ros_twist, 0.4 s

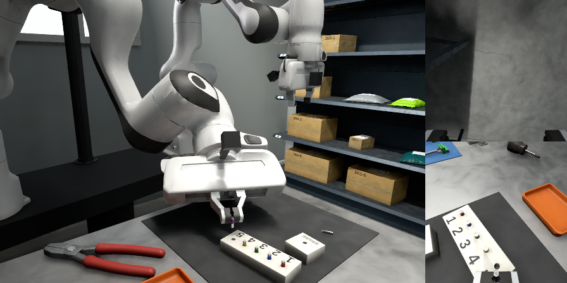R 709 -164 47, 68 -52 -51, -61 -79 0, 4. L 572 314 166, 0 0 -100, 0 100 0, 80. Camera 966 -485 270, -65 71 -26, 74 68 0

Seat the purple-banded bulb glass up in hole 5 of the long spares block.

right_twist: {linear: {x: 0.020, y: -0.014, z: -0.018}, angular: {x: 0.00, y: 0.00, z: 0.00}}
right_gripper: {position: 0.004}
left_twist: {linear: {x: 0.000, y: 0.000, z: 0.000}, angular: {x: 0.00, y: 0.00, z: 0.00}}
left_gripper: {position: 0.080}
